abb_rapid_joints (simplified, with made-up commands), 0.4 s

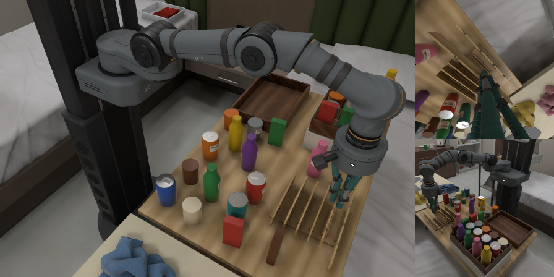R joints 9 -9 68 38 -25 85 -116, 739 -31 911, 4 0 -100, 100 2 4, 9. Torso joints 787. Base. Camera 719 -603 1562, -38 62 -69, 85 53 0
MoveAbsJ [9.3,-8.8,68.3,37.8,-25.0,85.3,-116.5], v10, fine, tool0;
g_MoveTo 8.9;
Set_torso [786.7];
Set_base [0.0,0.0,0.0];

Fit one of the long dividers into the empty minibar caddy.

MoveAbsJ [13.7,-18.1,47.6,64.2,-22.9,79.1,-109.2], v300, fine, tool0;
g_MoveTo 0.0;
Set_base [0.0,-0.1,0.0];
